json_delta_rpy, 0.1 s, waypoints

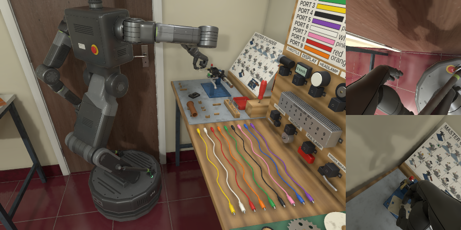R 500 -291 944, 0 0 -100, 86 -51 1, 3, tips 17 33 107, 19 57 108, 7 45 62, -10 42 56, -22 42 51. L -70 258 531, -11 -55 -83, 5 -84 54, 96, tips 15 12 123, 21 -106 124, 4 -106 125, -13 -107 122, -28 -104 102. Base. Camera -740 -973 1484, 68 50 -54, 59 -81 0

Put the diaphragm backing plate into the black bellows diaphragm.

{"right": {"position": {"x": 26.4, "y": -65.4, "z": 36.5}, "rotation": {"roll": 0.0, "pitch": 0.0, "yaw": -7.8}, "grip": 0.00, "thumb": {"thumb_x": 0.5, "thumb_y": 5.0, "thumb_z": -2.5}, "index": {"index_x": 0.5, "index_y": -4.8, "index_z": -1.7}, "middle": {"middle_x": 0.0, "middle_y": -0.8, "middle_z": 0.7}, "ring": {"ring_x": 0.2, "ring_y": 0.0, "ring_z": 0.0}, "little": {"little_x": 0.5, "little_y": 0.0, "little_z": -0.1}}, "left": {"position": {"x": -0.1, "y": 0.2, "z": 0.0}, "rotation": {"roll": 0.0, "pitch": -0.6, "yaw": 0.0}, "index": {"index_x": 0.0, "index_y": 0.1, "index_z": 0.0}, "middle": {"middle_x": 0.0, "middle_y": 0.1, "middle_z": 0.0}}, "base": {"forward": 0.2, "left": 0.1, "turn_left": 0.0}}
